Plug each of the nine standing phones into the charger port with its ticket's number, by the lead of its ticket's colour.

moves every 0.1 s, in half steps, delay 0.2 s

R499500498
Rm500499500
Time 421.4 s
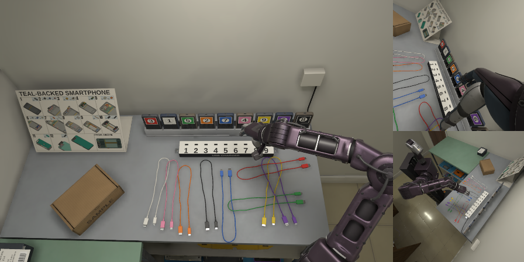C558 R525734379500600500446500584081t513490603i518589604m503590605r489590602l476588586e596679326

Ri498500500m500484499r500491501l500498501
R498498499i496500500m500463488r500464495l502480506
Ri496500500m501453468r502447473l505455497
Ri497500500m502465463r502457456l506449473
Rl503468461
Rm501496489l502490471
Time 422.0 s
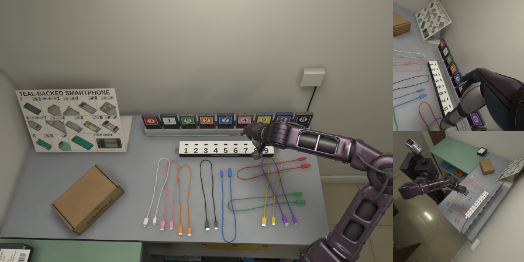C558 R525734379500600500446500584064t513490603i514589604m504545584r490543587l479553589e596679326

Rm500499495l500500486
Rt500501500i500499500m500500496r500501496
R507498502501502502500t500508501i500491500r500501496
R520496511501504504500t500512496i500486493
R541494525501510510500t500514490i500485487
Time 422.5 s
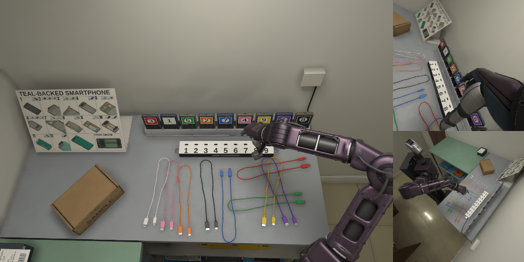C558 R525734379500600500446500584059t513490603i513587604m505536564r491534557l482532551e596679326

R564494539500516515500t500512487i500489488
R584498548500520519500t500510490i500490493
R595506550498520521500t501511495i501489498
R598520547496520522500t501511498i501492500
R597538543494520523500t500505499
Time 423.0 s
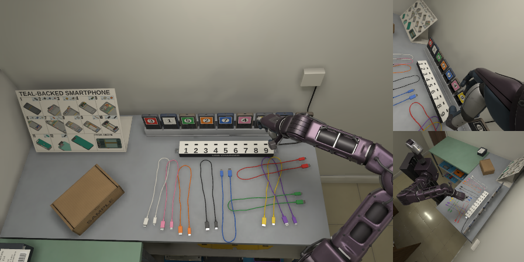C558 R539734387488599500456494590028t513510592i513565591m505536563r491534555l482532551e606687325

R585560537492518523500i500497500e553612494
R569580533491514524500e540604494
R541596523488508522500t500501500
R515606514486504521500t501504500
R487608506485498519500t501503500i501496499m500500499l501501499
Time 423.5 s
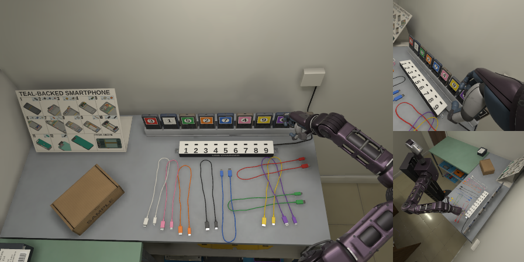C558 R559747397468595497470493595017t513517590i514558591m505536563r491534555l482532551e621712323

R466606500486494517500t501513496i502487494m500500498r500500498l501501498
R446596494489490512500t500504499i500496499m500500499r500500499l500500499
R431586488490488509500t500499501i499504502m500500501r500500501
R418576483492486509500r500500501l500500501
R410566479494484508500
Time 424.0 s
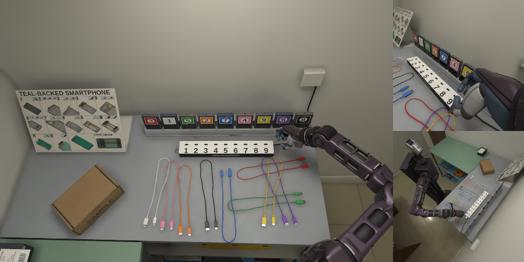C558 R553772397455588485467499594005t514526589i515550589m505536561r491534554l482533549e620727326

R404556475494482506500i500502500
R402548474495480506500
R399540470497478505500
R396536467501478504500
R400532466501478502500
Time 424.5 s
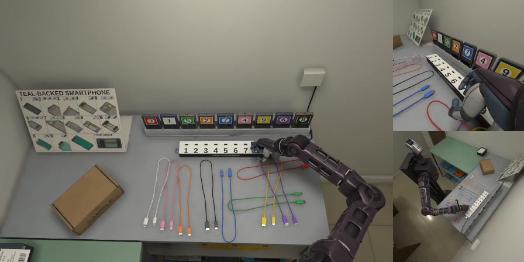C558 R530786392453584473453502588012t514522591i514557591m505536563r491534555l482533550e610750333

R408536467502476501500
R434538474502482501500
R460538485502488501500
R483528493
hold
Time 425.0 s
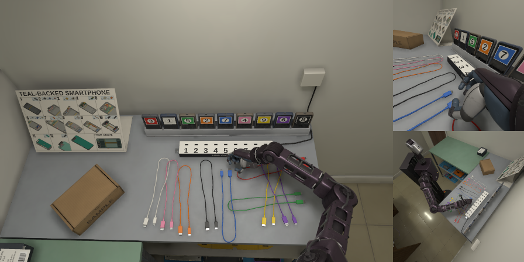C558 R510796384457584466438500579012t514522591i514557591m505536563r491534555l482533550e595762338

hold
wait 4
R499498496
hold
hold
hold
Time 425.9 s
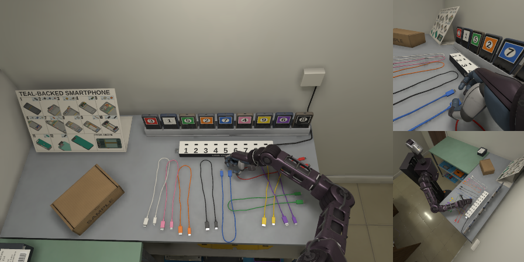C558 R509798384457584466437500578012t514522591i514557591m505536563r491534555l482533550e593765338

B500500501
B500500507
B499499519
B499498532
B499498544
B499497555
B498497564
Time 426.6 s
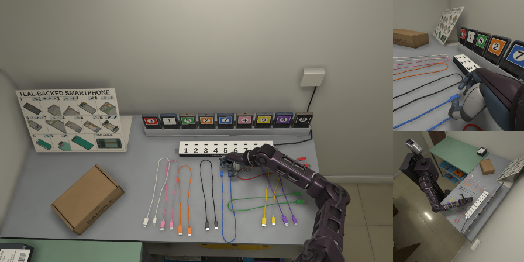C558 R502798382459584464434500575012t514522591i514557591m505536563r491534555l482533550e589765340

B498497571
B498496576
B498496579
B498496579
B498496579
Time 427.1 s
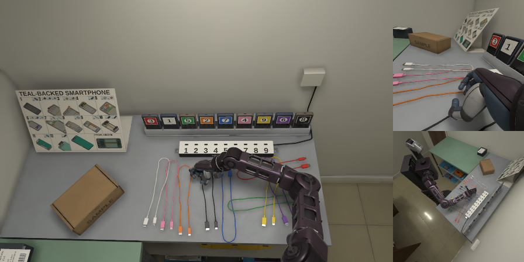C558 R472798371469584455418500557012t514522591i514557591m505536563r491534555l482533550e566765351

B498496574
B498497568
B498497560
B498498551
B499498540
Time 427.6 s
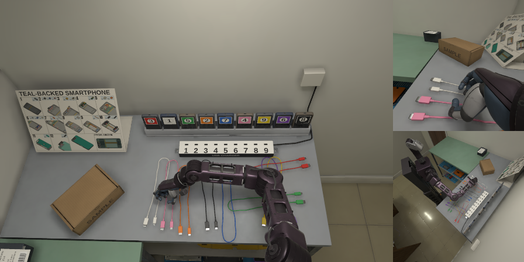C558 R441798350482584448405500532012t514522591i514557591m505536563r491534555l482533550e538765355

B500499527
B500499514
hold
hold
hold
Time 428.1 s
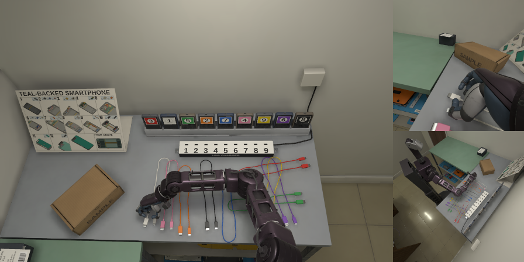C558 R429798337489584447402500520012t514522591i514557591m505536563r491534555l482533550e524765355

hold
R499502498
R493512498
R485526498500498500500
R477542499
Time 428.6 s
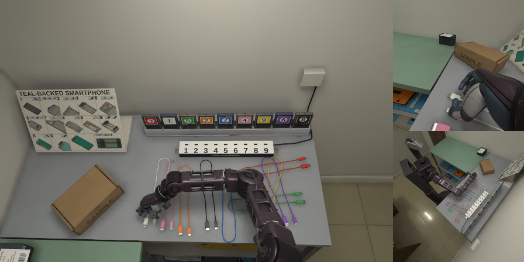C558 R429798337489584447402500520012t514522591i514557591m505536563r491534555l482533550e524765355

R473550500
R479542500
R487524500502504499500
R494510500502506499500
R493502498500508500500
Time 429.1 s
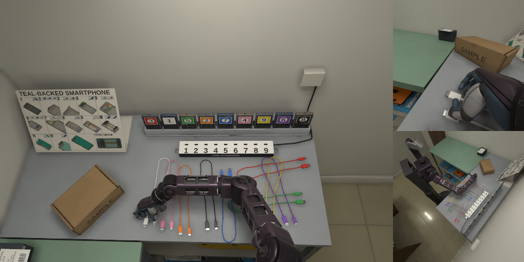C558 R424808337490584446402500519012t514522591i514557591m505536563r491534555l482533550e518769351

R493500498500508500500
R493500498500508500500
R494498500500508500500
R494500500500508500500
R494500500500510500500
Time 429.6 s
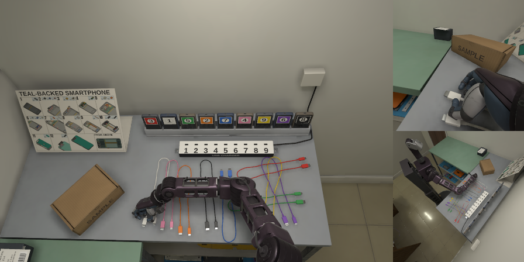C558 R422809337486584447403500525013t514522591i514557591m505536563r491534555l482533550e517770350

R494502500502508499500
R496506499500506500500
R498512499
hold
R501506498
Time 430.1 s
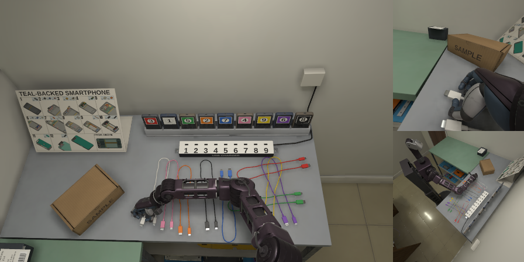C558 R420810338483584448405501531013t514522591i514557591m505536563r491534555l482533550e517771350

R501506496502500499500
hold
Ri499500501
Rt498499501
R501504498t499505501i500496501
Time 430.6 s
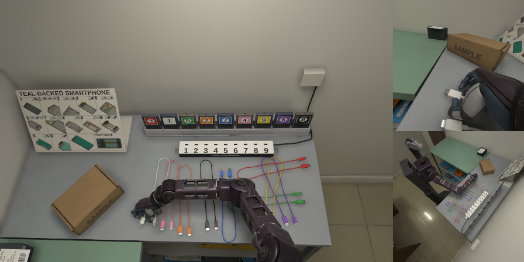C558 R420810338483584448405500532012t515522590i514557591m505536563r491534555l482533550e517771349

R501500498
Rt500504500i501495500
R499500498t500502500i501495500
R499494498i501495500
R499484498t499499499i500499499
R499472498t500502498i500497498m500500498r500500498l500500499
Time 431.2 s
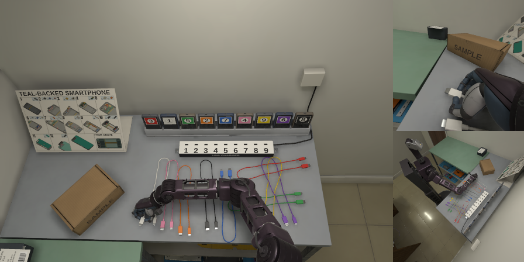C558 R421810338483584448405500532006t515526591i515552592m505536563r491534555l482533550e517771349

R501462498i500498498m500500497l501500498
R501468498t500503499i500497499r500500497
R501480498m500500497l501500498
Rm500500497r500500498l500500498
Rt501503499r500500498l500500498
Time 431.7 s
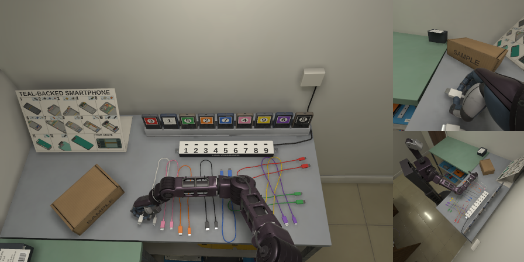C558 R421804338483584449405500532005t515526590i515551591m505536560r491534553l482533548e517769351

Ri501497499m500500498
R501498498
R507488504506500500500
R515478514514498498500m500501499r500501499l500501499
R528470531526498496500
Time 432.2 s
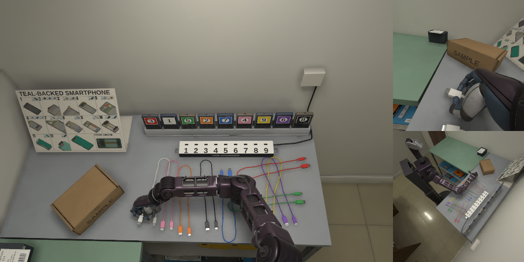C558 R421803338483584448405500532005t515526590i515551592m505536556r492534551l482533546e517768351

R540470542536496495500
R552470555546496494500
R559468563552494492500t500504499i500496498r500501499
R560468567556494491500t500505499i500495498m500500499l500501499
R563466569558494493500t501506498i501494497m500500498r500501498
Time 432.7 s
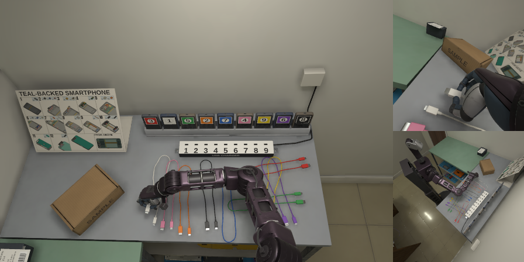C558 R430797349487596473404495529006t515526590i516551592m505537555r492535550l482534545e524762356

R562468567558494493500l500501498
R563468569558494493500t501507497i502493496r500501498
R562470567558496491500i501492496m500500499
R562470567558496491500t500505498i500495498
R560470567558496491500t500504498
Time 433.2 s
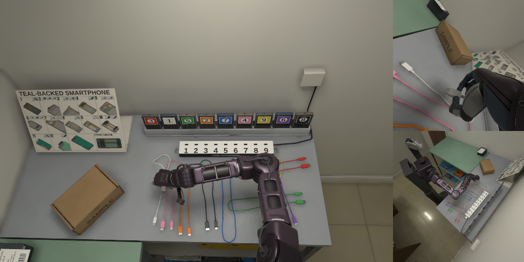C558 R445789367494598521403490520005t515526590i516551592m505537554r492536547l482535543e536750362

R561470569558494491500t500503499i501496499
R558474574556494493500m500500501r500499501l501499501
R553482584556494493500m500500502
R534500598550496493500r500499502
R518518612544498493500l500500501
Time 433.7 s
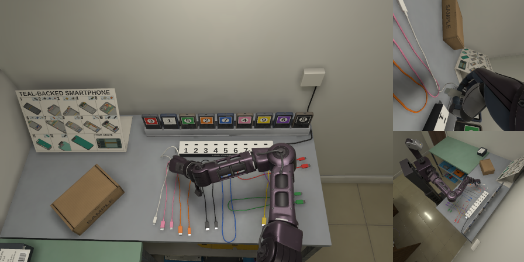C558 R460782387498577564401489510006t515526590i515550592m505537553r492536548l482535543e548736364

R507528611534498496500i500496498
R505528597526498496500t500505498i500495497
R503522572516498497500i501495497m500500499r500501499l500500499
R500514548t500506498i501494497
R499506523i501495497m500500498r500501498l500501499
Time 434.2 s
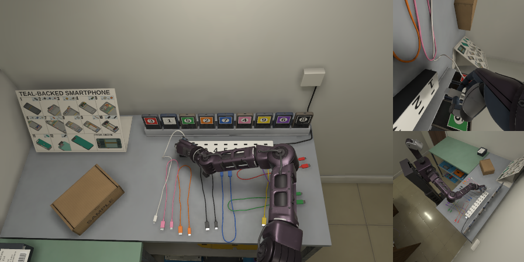C558 R464786413499554584400491505006t515526590i515550592m505537555r492535549l482534544e549737363

Rt500503499i500497498m500500499
Rm500500501r499500500
Rl500499501
Rr500499501
hold
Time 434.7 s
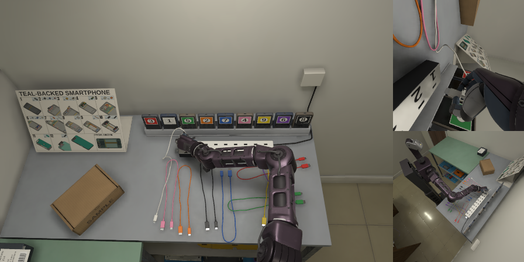C558 R464787417499553585400491504006t515526590i515551592m505537554r491536548l482535543e548740363

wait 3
R496506501501500498500
R494514502503498495500
R492522502503496495500
R496526499503496497500
R498524499
